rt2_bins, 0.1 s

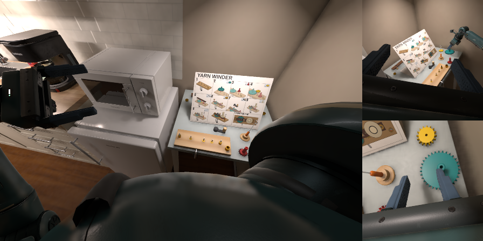R 173 -605 907, 40 -37 -84, -67 -74 0, 49. L 413 51 1260, -2 -100 -7, -92 4 -38, 110. Base. Head -28 49. Camera 99 -36 1421, 59 -31 -75, -46 -89 0

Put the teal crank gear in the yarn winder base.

0 126 122 129 128 127 115 143 128 128 128 128 128 128 0 128 128 128 128 128
